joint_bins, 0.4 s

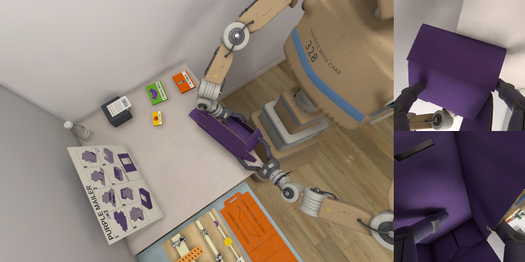R joints 76 -5 -126 39 -43 59 -28, 356 -16 27, -48 50 -72, -86 -13 49, 48, tips 0 -24 143, 0 41 148. L joints 56 50 -103 96 0 22 -17, 368 105 77, 18 -91 -37, 87 33 -37, 103, tips 0 59 147, 0 -61 146. Torso joints 505. Base. Camera 603 254 971, -7 -34 -94, -92 39 -7

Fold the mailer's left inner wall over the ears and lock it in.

128 128 128 128 128 128 128 110 128 128 128 128 128 128 130 129 125 165 126 51 104 201 128 129 127 128 128 128 128 128 128 128
